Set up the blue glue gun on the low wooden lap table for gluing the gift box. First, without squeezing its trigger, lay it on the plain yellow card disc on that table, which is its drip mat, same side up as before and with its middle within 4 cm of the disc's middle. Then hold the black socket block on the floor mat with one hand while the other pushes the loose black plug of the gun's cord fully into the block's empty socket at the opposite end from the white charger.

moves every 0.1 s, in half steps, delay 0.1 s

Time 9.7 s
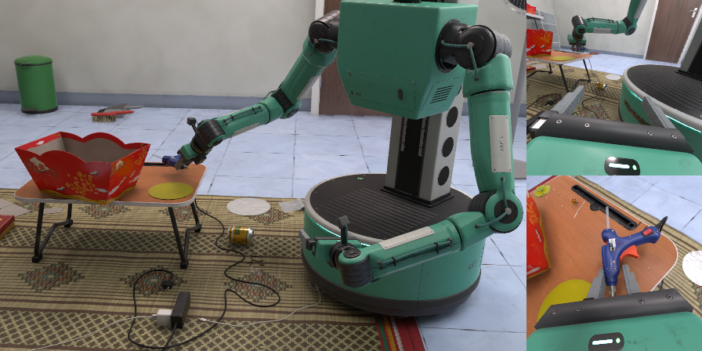C520 R428665706445571545564500577031e521617750 L541664579474507596596511525110e641635550

R488502397500502500500
R488506394500502500500
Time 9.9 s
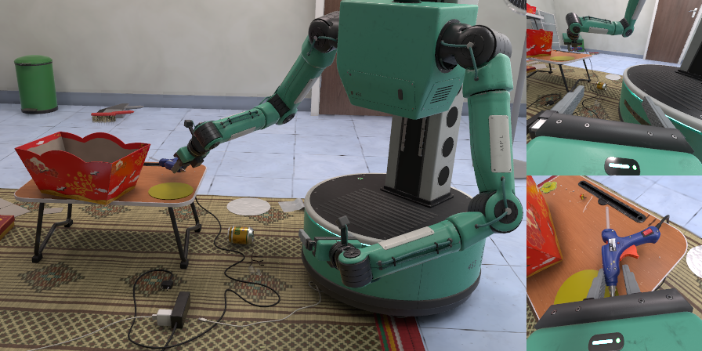C520 R427665695446571546564500576031e517621743 L541664579474507596596511525110e641635550

R487508395
R489510398498502501500
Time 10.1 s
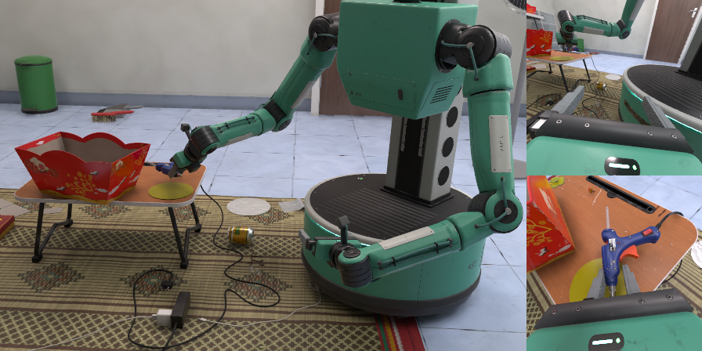C520 R426665684447571546565500576031e513625734 L541664579474507596596511525110e641635550

R490514410
R491522424e488522427
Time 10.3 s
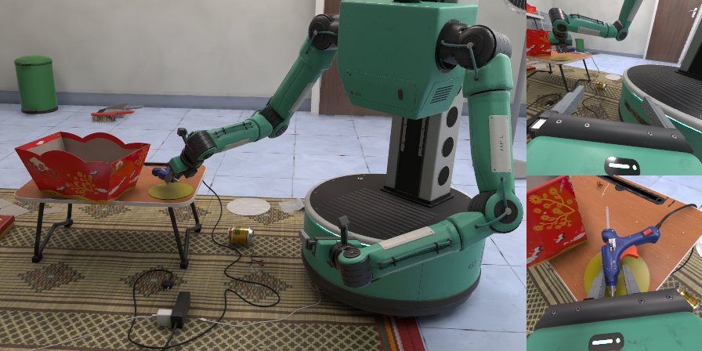C520 R425666673447571546566500575031e509628724 L541664579474507596596511525110e641635550

R495532456500500500500
R498538481
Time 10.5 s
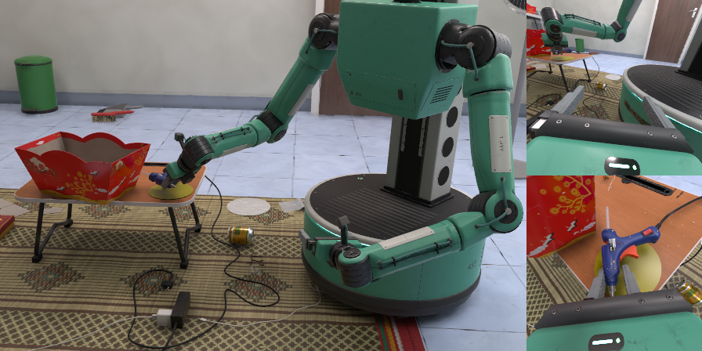C520 R424668666447571546566500575031e508631716 L541664578474507596596511525110e641635550

R498532494
R499522498
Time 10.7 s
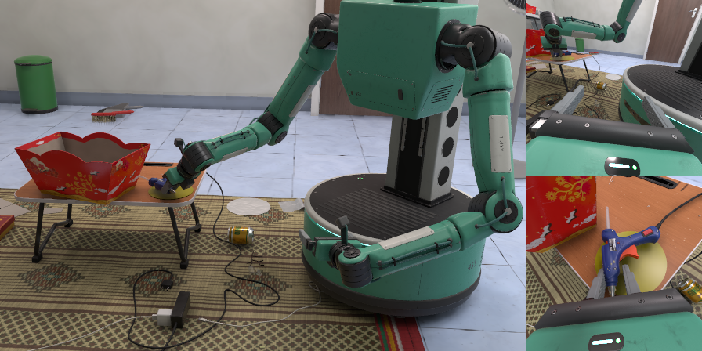C520 R424672665447571547566500575031e508632714 L541664579474507596596511525110e641635550

R500512500
R498508501500502500525
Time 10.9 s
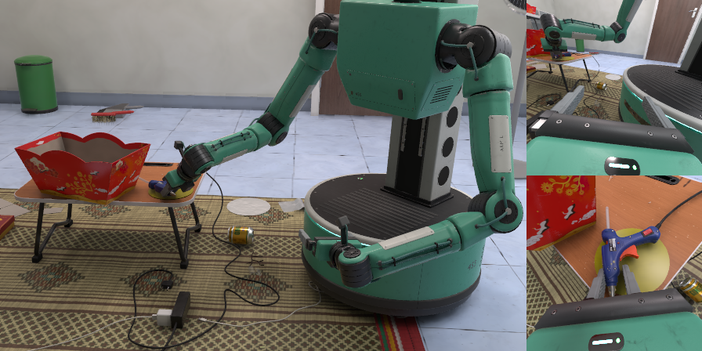C520 R424673665447571547566500575031e508632713 L541664578474507596596511525110e641635550

hold
hold
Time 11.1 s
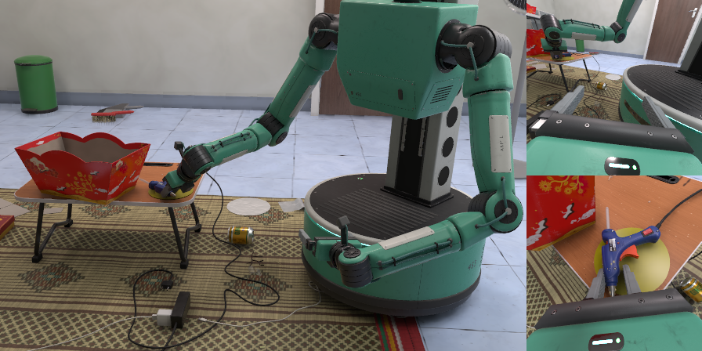C520 R424674665447571547567500574043e508632713 L541664578474507596596511525110e641635550

hold
hold
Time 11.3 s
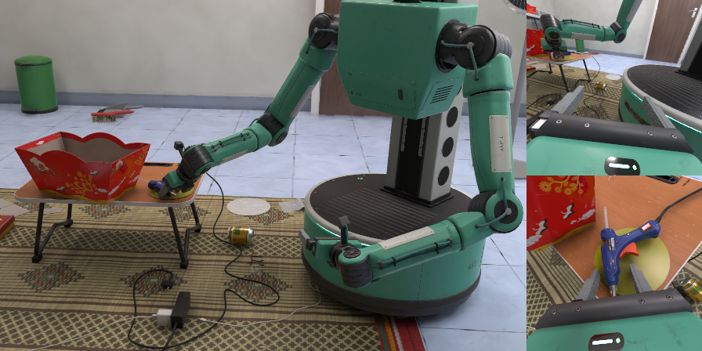C520 R424674665447571547567500574056e508632713 L541664579474507596596511525110e641635550

R500504500
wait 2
R505496496 L481506512498502494500
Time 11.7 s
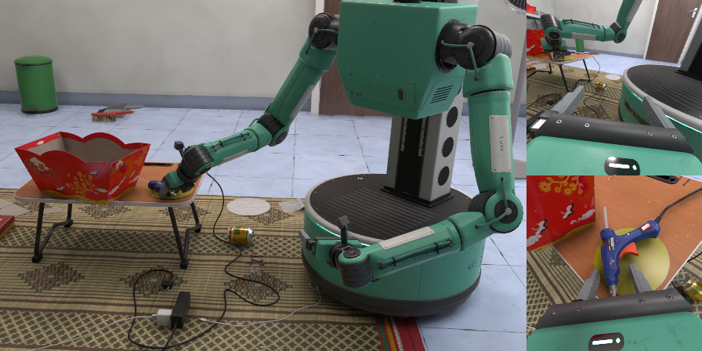C520 R424674665447571547567500574056e508632713 L541664579474507596596511525110e641635550

R508486491 L462508526495504486500
R513476488 L443510540492504479500
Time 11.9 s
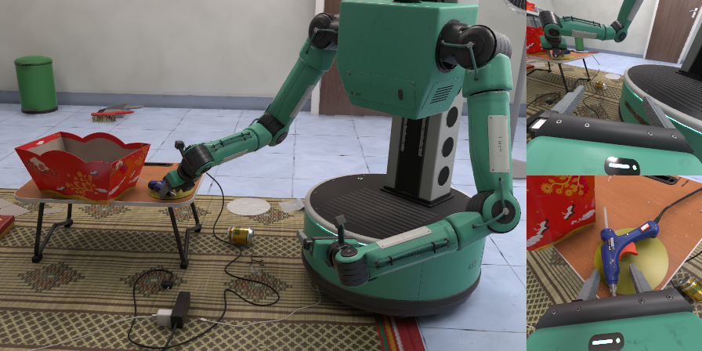C520 R425672665447571547567500574056e508632713 L538665580476509597597509524110e639635550

R517468482 L428510551488506474500
R517468482496500501500 L424508552484508475500
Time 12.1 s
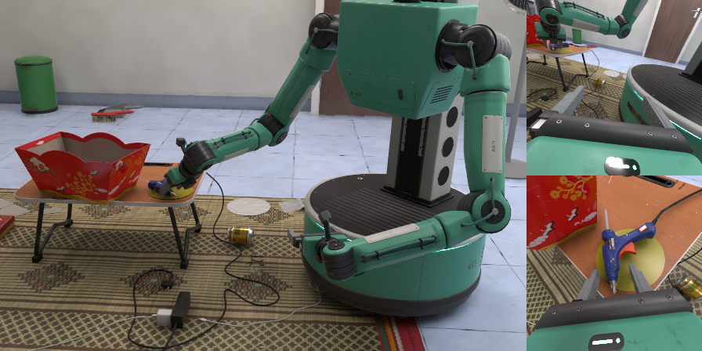C520 R426669663447571547567500575056e508632713 L532666585478514597598501522110e634636550

R515470484491500502500 L426506548479508476500
R510476487485500504500 L433504537475506476500
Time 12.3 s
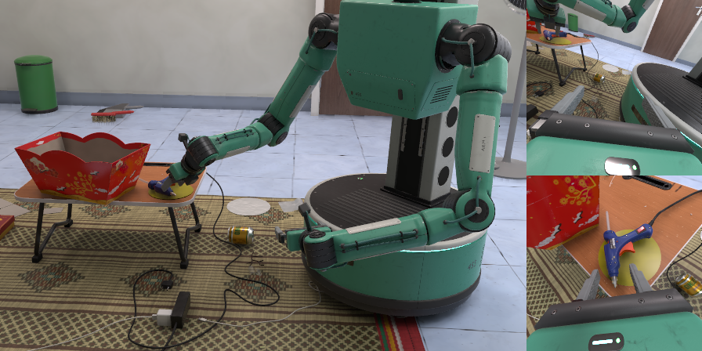C520 R428665661447571545567502575056e508632712 L524666590483522596598494519110e625635550

R503482488481500504500 L437504532472506479493
R500488487476500505500 L445504523470504480500
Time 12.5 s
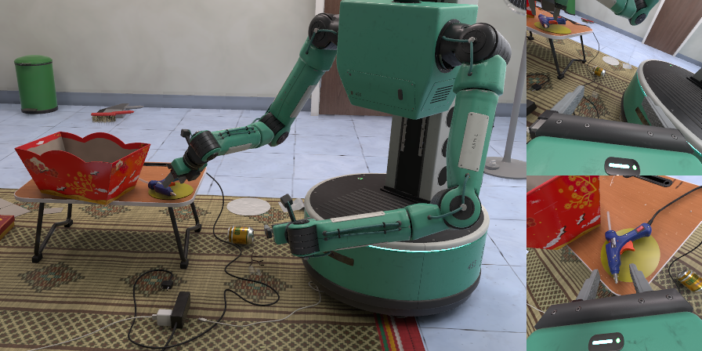C520 R429662660445573541567508574056e509632713 L517666594488532594598487517110e616633550

R500490487474500505500 L449502518470502483489
R498492484472502503500 L452502509468500487500
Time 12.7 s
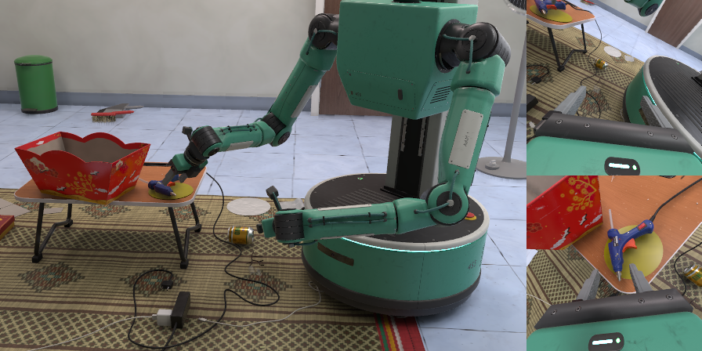C520 R429661658444575534566516573056e511633715 L511666597492543590597482518096e609631549

R496496481472502503500 L452502506466500488493
R496500478473504500500 L454502499466498488500
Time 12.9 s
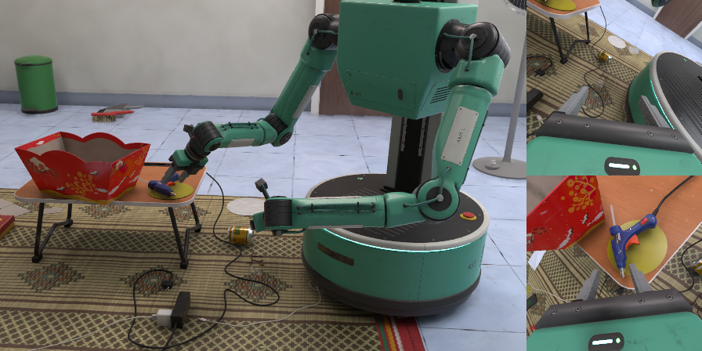C520 R429659657443578527567524571056e513633716 L506666598494554584596480520089e603628548

R495502476472504499500 L455502496467496492492
R492504473473504498500 L457502492466496495500
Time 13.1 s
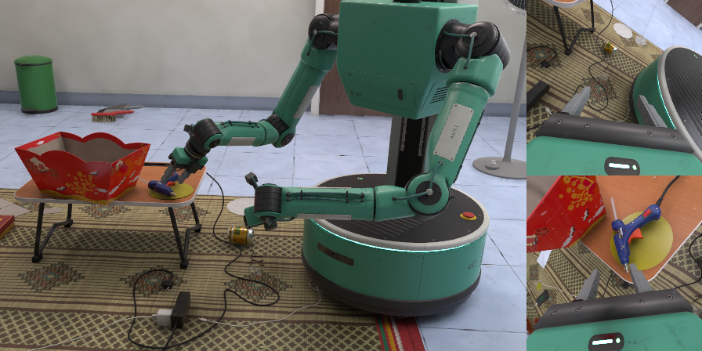C520 R429659654444580520568531567056e514634715 L501666598496564577595479523081e597625547

R494508472475506496500 L458502491465494496493
R493512468475508494500 L458502487466494498500
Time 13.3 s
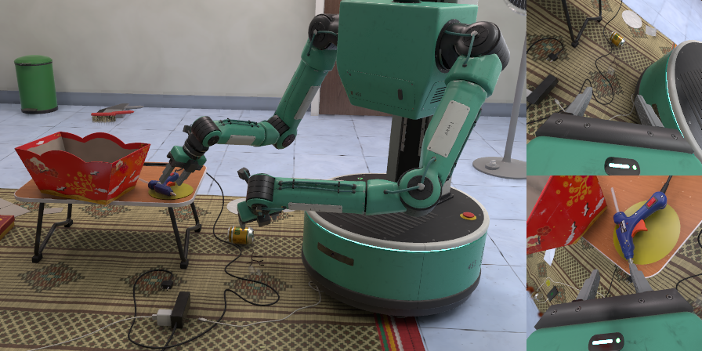C520 R428659651444582513569537562056e516635714 L497666597495573568594480527074e592622547

R491514464475510494497 L458500484467494502492
R491516462477512490500e507512455 L456500481466492505500e467470490
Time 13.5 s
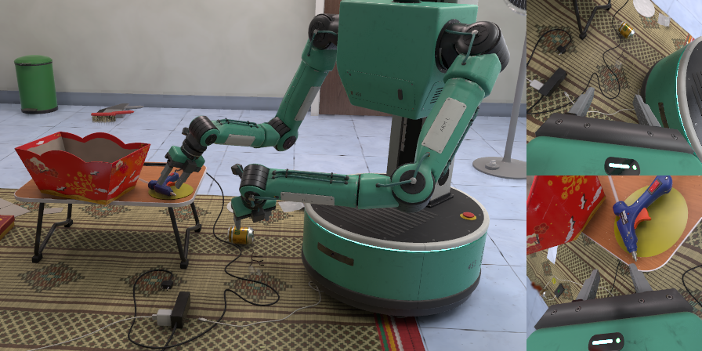C520 R427660648447584507572541556056e516636712 L492666595494581558593484532066e588619546

R491518462479512488500 L455500483468492507493
R492520459480514487500 L454498482467492510500
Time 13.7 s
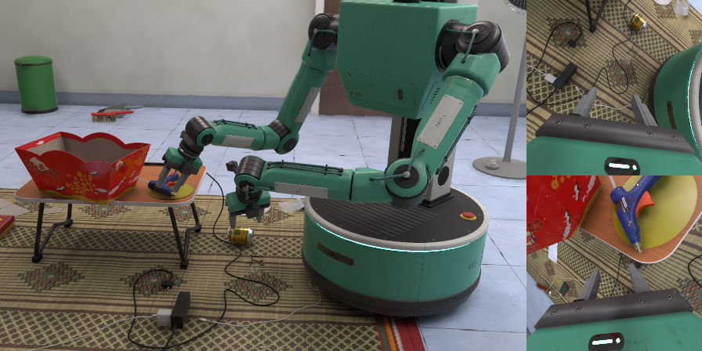C520 R426661644450587502576542549053e517637707 L488665593490587548593490536059e584616546

R493522460482516486500 L454498482468492511493
R493522460484516485500 L451498481468494514500
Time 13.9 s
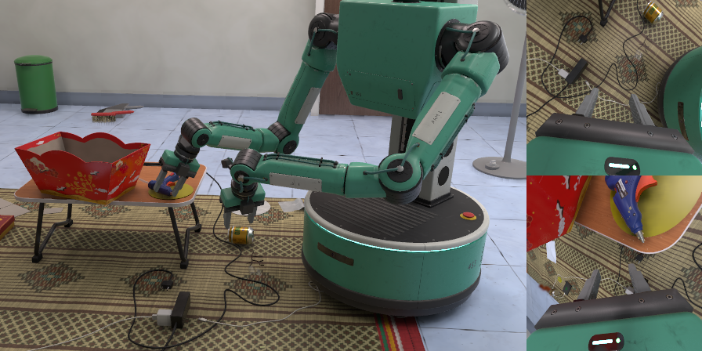C520 R425663640454589498580542542053e517638702 L483665592486592537592498540052e580614546

R492522463488516484500 L451498484470494517492
R492522463490518483500 L450496487472496519500
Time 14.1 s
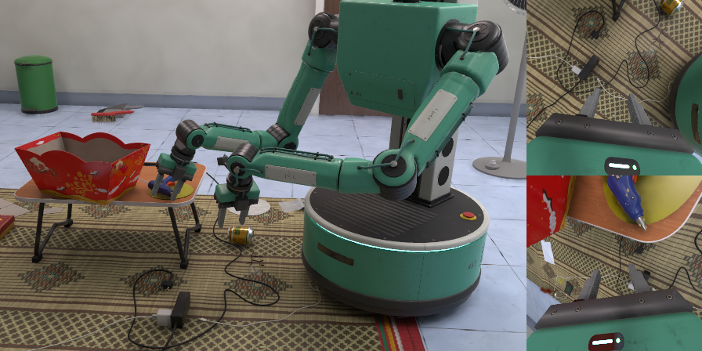C520 R425665636459591496585540535053e516639696 L478664590480595526591508541044e577612547

R494522465490518483500 L450496490473498520500
R493520468492520483500 L451496491474502522500
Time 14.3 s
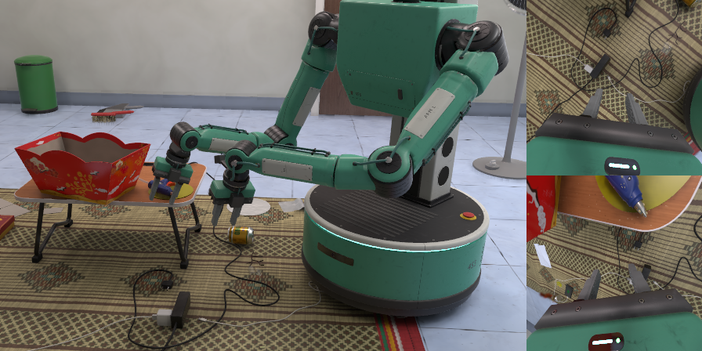C520 R424667631465594495590535527053e514638691 L472663589473595516589519541044e575610548

R494518469495520484500 L452498496476504525500e485488504
R496518471497520482500 L451496501478506527500
